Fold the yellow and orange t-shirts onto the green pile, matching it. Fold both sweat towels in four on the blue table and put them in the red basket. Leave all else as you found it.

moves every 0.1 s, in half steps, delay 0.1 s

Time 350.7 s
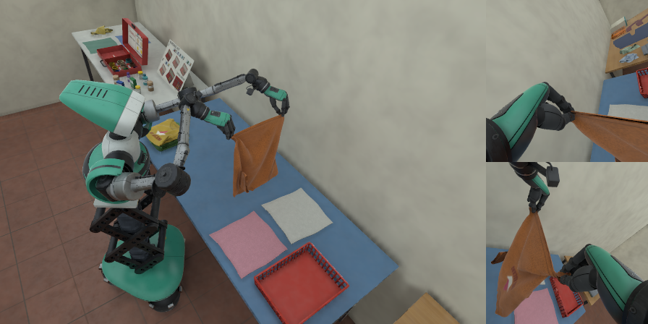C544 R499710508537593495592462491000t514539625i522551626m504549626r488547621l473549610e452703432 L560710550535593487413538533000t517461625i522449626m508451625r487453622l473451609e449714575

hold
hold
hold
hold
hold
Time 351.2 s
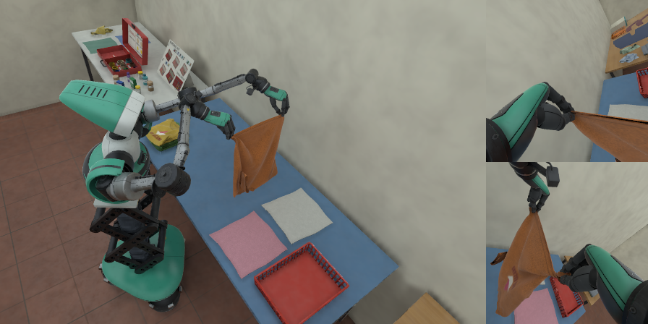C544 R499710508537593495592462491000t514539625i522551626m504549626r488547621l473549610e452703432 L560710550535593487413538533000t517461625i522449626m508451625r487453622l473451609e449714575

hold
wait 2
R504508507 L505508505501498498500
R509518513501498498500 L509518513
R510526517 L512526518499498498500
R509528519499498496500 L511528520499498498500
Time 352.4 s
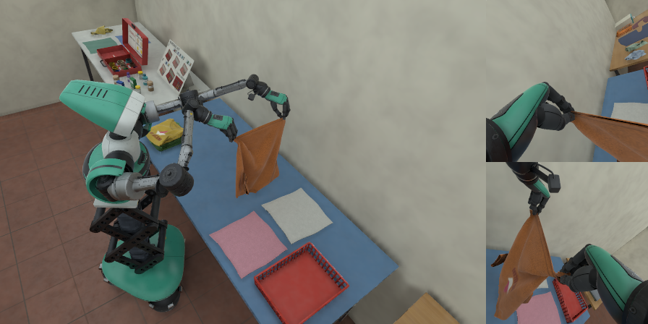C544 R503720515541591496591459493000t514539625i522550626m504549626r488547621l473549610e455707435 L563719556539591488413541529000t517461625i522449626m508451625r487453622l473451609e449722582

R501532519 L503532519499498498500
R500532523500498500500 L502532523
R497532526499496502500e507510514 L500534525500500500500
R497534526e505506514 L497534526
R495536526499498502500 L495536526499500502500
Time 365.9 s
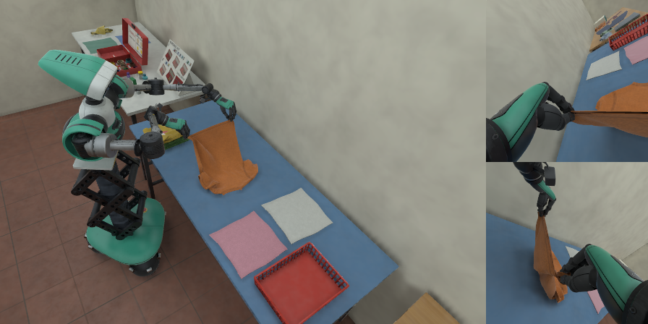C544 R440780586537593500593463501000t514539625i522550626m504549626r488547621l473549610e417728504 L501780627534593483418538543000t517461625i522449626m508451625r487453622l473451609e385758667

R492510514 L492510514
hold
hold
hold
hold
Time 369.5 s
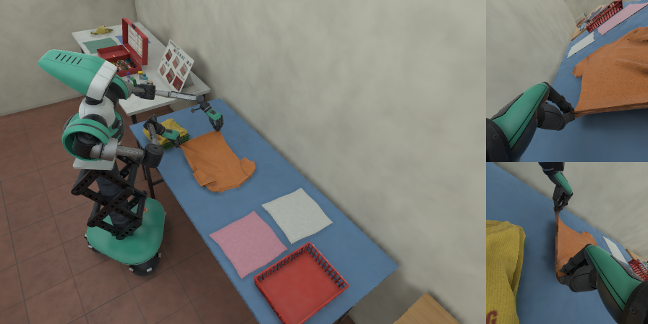C544 R419827615514599502598486515000t514539625i522550626m504549626r488547621l473549610e404771528 L480827656524596483422529555000t517461625i522449626m508451625r487453622l473451609e369771672

R487534517e469542508 L490534516501502502500
R490532516499500504500e468542510 L490532514501502502500
R492532514499500504500e466540510 L490532516501502502500
R492530514499500504500e467534508 L490530514501502502500
R494518509e478520505 L494518509
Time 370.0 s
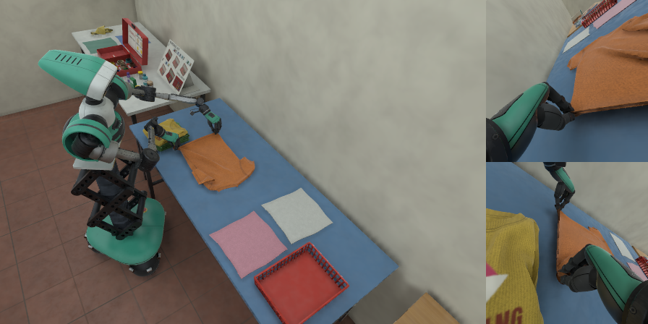C544 R416836620509600501598491516000t514539625i522550626m504549626r488547621l473549610e396781530 L477837661521596484422526557000t517461625i522449626m508451625r487453622l473451609e371774669

hold
hold
hold
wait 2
L499498502
hold
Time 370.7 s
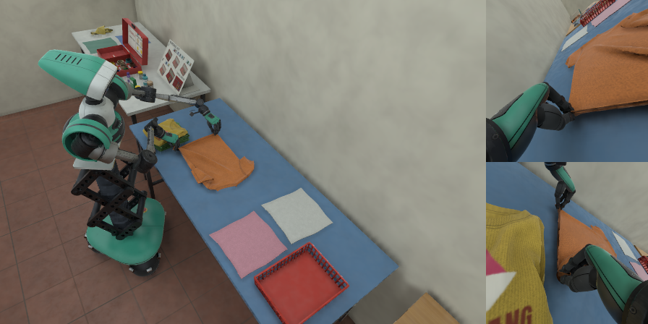C544 R415837620509600501598491516000t514539625i522550626m504549626r488547621l473549610e395782531 L476837661521597484422526557000t517461625i522449626m508451625r487453622l473451609e371774669

hold
hold
R499504498t506537480i496479490m501490494r500502501l499502500 L499502502t503464480i497522489m497509494r500498500l499498500
R499508496t503517492i498495497m500503498r499509501l498508501e492514492 L497506503t500484492i499506497m497497499r500492500l498492501
R498508491502500501500t501492499i499513501m498517500r499519501l498521501e487518488 L495508505t499509499i499487500m497483500r499483501l499481501
R498506491t501483500i499515500m498519500r500520500l500522500e487518486 L492508506t498518500i499482500m498479501r500482500l500480500
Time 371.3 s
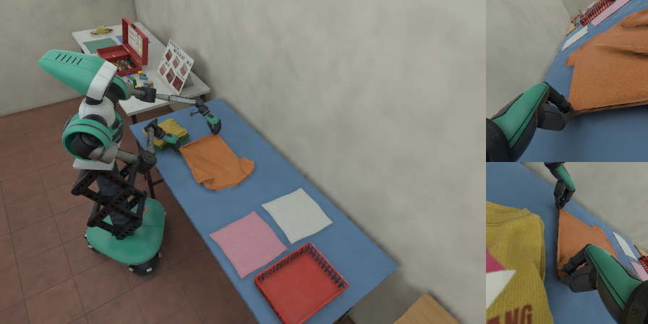C544 R415839619509600502598491515006t515538623i522558626m505560626r487561622l470564611e394784529 L476839662521597484422526557006t516463623i521442626m505440625r486441622l471438610e371774669

R498502491t501479501i499519499m498518500l502514499e489514489 L492502508t499521501i499481500m498481500r501488499l501487499
R498500491t500487501i499512499m500509500r501508499l502506499e490516489 L490502508t499512501i500489499m499491500r501491499l501492499
R498496491499500502500t500496500i500505500m500503500e490514489 L492496508t500503500i500497499m500498500r500494500
R498494491r500502500e492510492 L492494506r500496500
R500492494500500500500t500501500e496506493 L493492504
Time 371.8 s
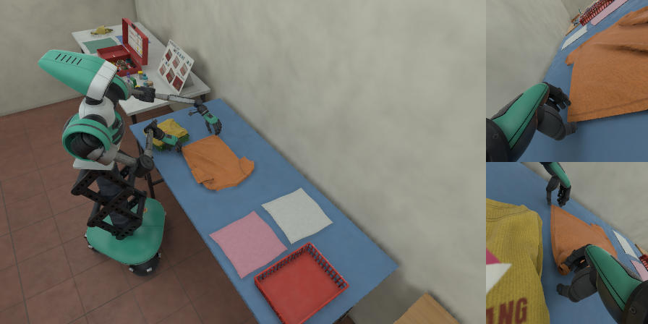C544 R415839617508600502598492516036t515521624i521572626m504572626r488572621l473574610e391788527 L474839664521597485422526557035t515478624i521428625m504428625r487428622l472426609e369774670

R499492496 L493492504
R499494498
hold
hold
hold
R503486497 L496484499502496501500
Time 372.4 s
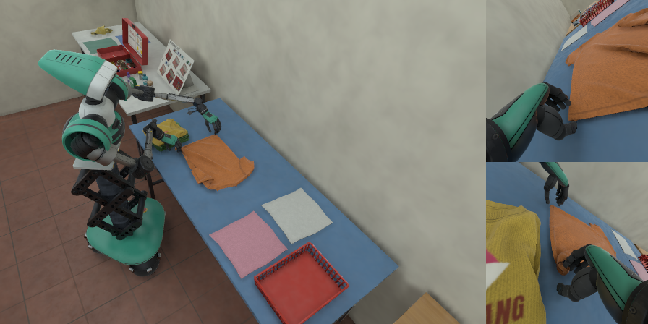C544 R415838617508600502598492516035t515522625i521572626m504572626r487572622l473574610e391788526 L473838665521597484422526557035t515478624i521428625m504428625r487428621l472426609e368774671

R504472493 L494470500502494501500
R505462489 L493462502500494500500
R506460487498500499500 L494462500500494500500
R510458486 L492458500500492500500
R512456485 L490454497499490502500
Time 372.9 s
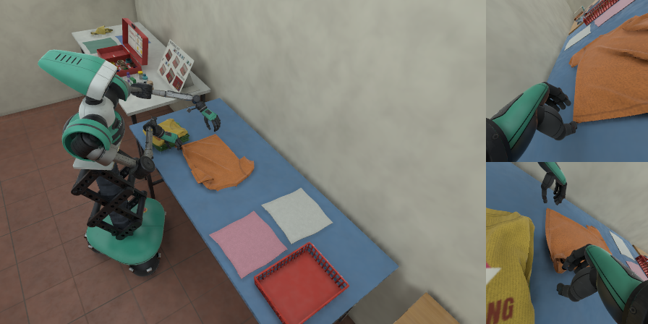C544 R416829614509600501598491516035t515522625i521571626m504572626r487572622l473574610e394786524 L471829665521597486419525553035t515478624i521428625m504428625r487428621l472426609e362769677

R513454481e518486486 L491452496501486502500
R514454479e521484485 L490452491501484502500
R516452477 L485454488501482502500
R519454474 L483454485501482502500
R521456475 L482458483501484502500
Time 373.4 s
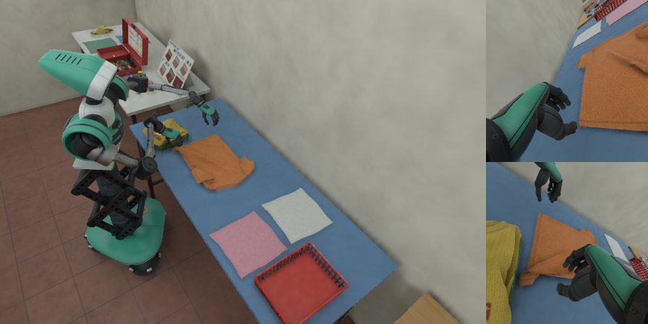C544 R420818609509600501598491516035t515522625i521571626m504572626r487572622l473574610e398783519 L468818663521597490412523542035t515478624i521428625m504428625r487428621l472426609e355760683

R522460473 L482460483501484502500
R521466475 L482464483501486502500
R521470475 L484466483499486502500
R519472476 L484472483499488502500
R516476479 L483476485501488502500
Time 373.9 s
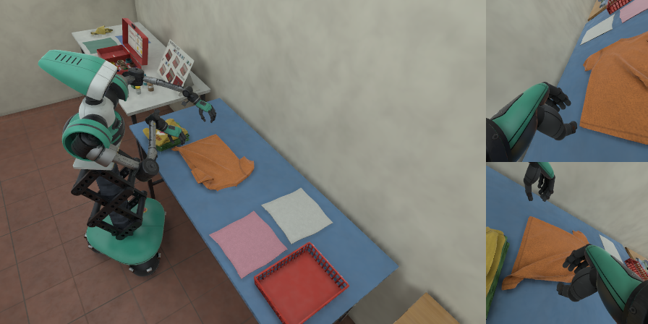C544 R425809603509600501598491516035t515522625i521571626m504572626r487572622l473574610e401781514 L464809659521598494407522531035t515478624i521428625m504428625r487428621l472426609e350753687

R510484486 L490486489
L497494495499498502500
hold
hold
R508502484t500502500i500498500m500499500r500498500l500499500 L498500485500498500500t500498500i500502500m500502500r500502500l500501500
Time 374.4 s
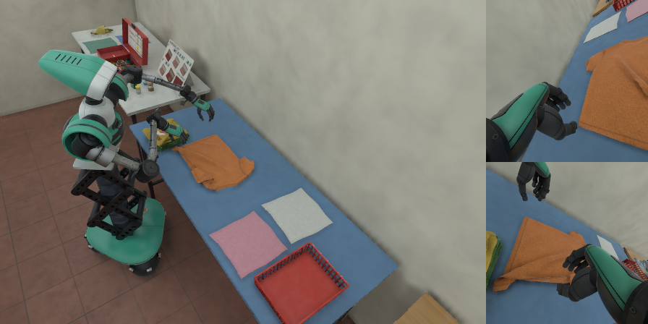C544 R427806600509600501598491516035t515522625i521571626m504572626r487572622l473574610e402780512 L462806657520598495406520527035t515478624i521428625m504428625r487428621l472426609e349752687

R515502467m500498500l500498500e505494464 L496502468501496502500t500495500e506500500
R519504453 L495504455501496504500t500499500i500501500r500501500
R519504451 L497502456501496504500t500495499i500502500m500502500
R522504450499498502500 L496504453501494502500t500501500i500500501m501500500
R522504450 L496504453501494502500m500499500
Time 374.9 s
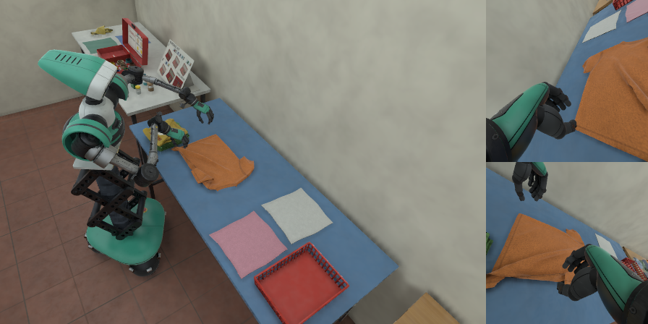C544 R431807591509600502598491516031t515524625i521570626m504570626r487570622l472572610e402780501 L461807649517598496405518524028t515474624i521431625m504431625r487430621l472427609e352753686

R523504446 L495504449499494504500i500499500m500499500
R523504444 L496502445499494504500
R526504441499498502500 L496502443501494504500
R527506439e492486438 L494504443501494504500
R527506437 L493506440501494504500
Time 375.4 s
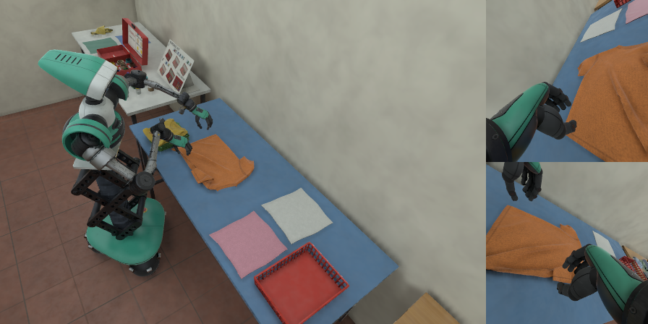C544 R438808575507600501598493518031t515524625i521570626m504570626r487570622l472572610e400778486 L460808634514599497403514518031t515476624i521430625m504430625r487430621l472427609e356759683

R527504437499498502500 L495506441501494504500
R527504437 L495504441501494504500
R527506437 L495504441501494504500
R525506438 L494504443501494504500
R524504442500498500500 L496504443501494504500
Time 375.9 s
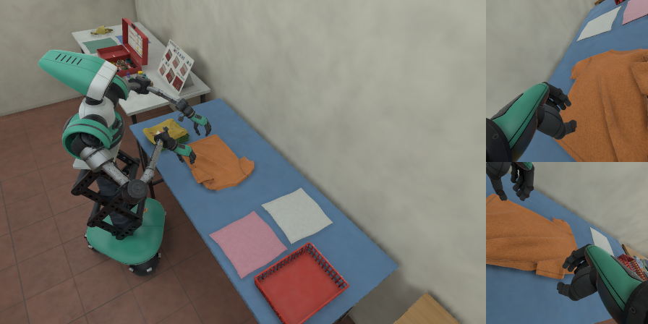C544 R444810561506600501598494519031t515524625i521570626m504570626r487570622l472572610e395775472 L459810620511599498401511513031t515476624i521430625m504430625r487430621l472427609e363767677

R523504446 L495504447501496504500
R522504448499498502500e484476459 L495504449501496504500e529516475
R522504450 L496504453501496504500
R521502452 L497502456501494502500
R520504456 L497504458501494502500
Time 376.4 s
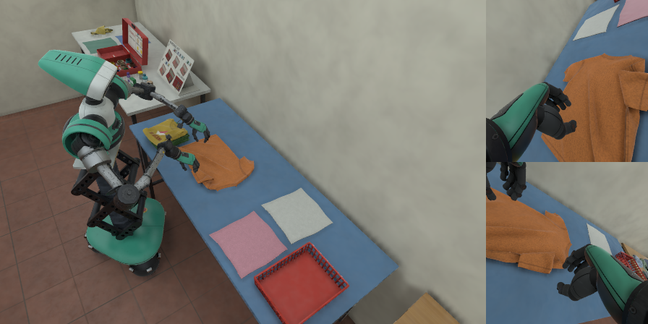C544 R450811547505600501598494520031t515524625i521570626m504570626r487570622l472572610e390769461 L458811607507600499401507509031t515476624i521430625m504430625r487430621l472427609e370772671

R517504459 L496502462499496502500
R511502474 L496502476499498502500
R505500489
hold
hold
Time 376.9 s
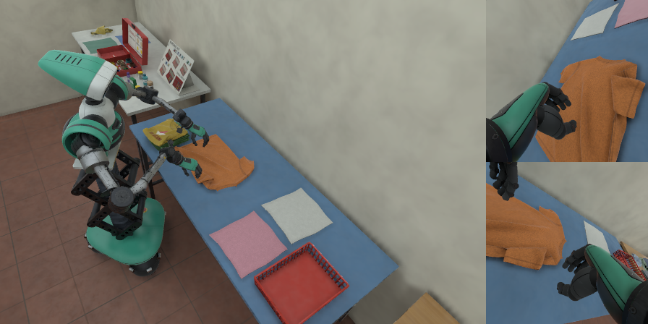C544 R453811540505600501598494520031t515524625i521570626m504570626r487570622l472572610e388768458 L457811601505600500400505507031t515476624i521430625m504430625r487430621l472427609e373774667

B500500501
B499495508
B497486521
R499498498500498500500 B495476536
R498498493 B493467549
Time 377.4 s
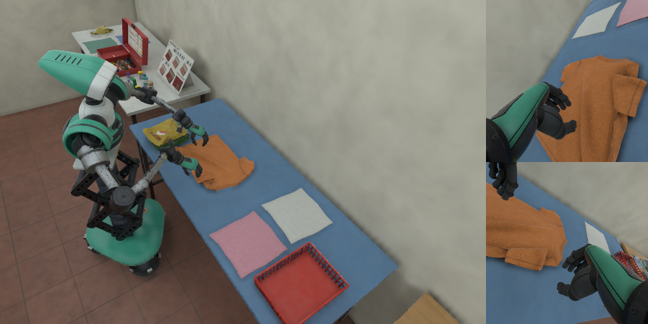C544 R453811542505600501597495524031t515524625i521570626m504570626r487570622l472572610e393768456 L455812603505600499400505503031t515476624i521430625m504430625r487430621l472427609e367774664

R498498493500500500500 B492459561
B492453571
B492450576
R502502501 B491449578
B491450576
